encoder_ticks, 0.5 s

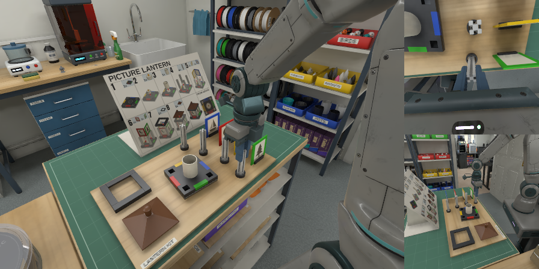R joints 22 9 14 126 -3 45 -23, 427 -61 90, 0 0 -100, 29 -96 0, 15. Torso joints 433. Camera 49 236 492, 75 -34 -57, -43 -90 -2
2297,2153,2202,3480,2013,2561,1786,15,433

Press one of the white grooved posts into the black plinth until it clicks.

2250,2093,2234,3436,2031,2662,1868,0,433
